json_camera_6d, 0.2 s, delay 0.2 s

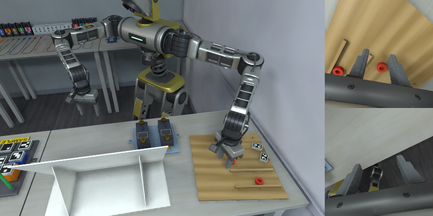R -343 21 1000, 2 77 63, -99 -6 11, 68. L 244 207 832, 2 77 63, -37 -58 72, 39. Base. Camera 772, -2 -77 -63
{"right": {"position": [-0.343, 0.021, 1.000], "rotation": [-0.121, 0.630, -0.767, -0.992, -0.059, 0.109], "gripper": 0.068}, "left": {"position": [0.244, 0.207, 0.832], "rotation": [-0.929, 0.250, -0.274, -0.370, -0.584, 0.723], "gripper": 0.039}, "base": [0.000, 0.000, 0.000]}

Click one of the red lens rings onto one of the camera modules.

{"right": {"position": [-0.343, 0.021, 1.000], "rotation": [-0.121, 0.629, -0.767, -0.992, -0.059, 0.108], "gripper": 0.068}, "left": {"position": [0.331, 0.233, 0.810], "rotation": [-0.467, 0.566, -0.680, -0.884, -0.278, 0.376], "gripper": 0.039}, "base": [0.000, 0.000, 0.000]}
